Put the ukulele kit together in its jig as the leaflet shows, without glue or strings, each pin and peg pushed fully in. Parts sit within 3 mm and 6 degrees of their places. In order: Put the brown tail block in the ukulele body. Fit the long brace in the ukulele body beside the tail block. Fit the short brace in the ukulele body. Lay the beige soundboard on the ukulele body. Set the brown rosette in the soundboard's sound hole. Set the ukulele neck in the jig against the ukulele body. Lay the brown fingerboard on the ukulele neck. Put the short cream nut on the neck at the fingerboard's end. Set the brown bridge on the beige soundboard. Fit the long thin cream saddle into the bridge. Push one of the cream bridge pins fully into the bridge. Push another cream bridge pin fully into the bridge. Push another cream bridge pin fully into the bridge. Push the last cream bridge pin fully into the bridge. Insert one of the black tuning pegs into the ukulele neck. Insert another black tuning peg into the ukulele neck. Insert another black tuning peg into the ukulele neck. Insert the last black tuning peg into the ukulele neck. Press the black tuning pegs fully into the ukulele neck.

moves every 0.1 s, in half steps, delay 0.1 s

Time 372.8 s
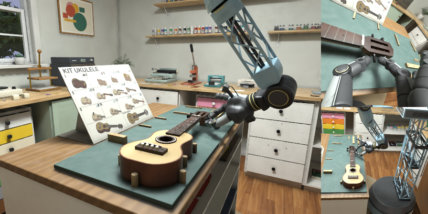C513 R551559464441550564548459577018t500478676i530620661m500520679r470619661e527428426

Ri500503498r500502498
hold
Rr500501499
Rr500501499
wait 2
R501480480491502495500t500496501m500504500
R501458462483502489500t500493501m500507500
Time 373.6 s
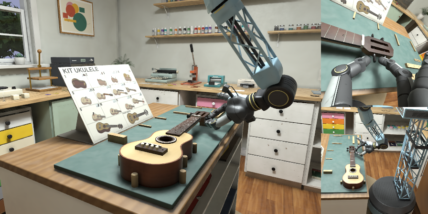C513 R551559464441550564548459577019t500478675i530625657m500520678r470624657e527428426

R491444460475504483500t500489500m500510500e492378547
R479448467472504479500t500488500m500511500
R469448473468504479500t500487500m500512500e516362632
R467452472468504479500m500509500e529368633
R465448476466504478500
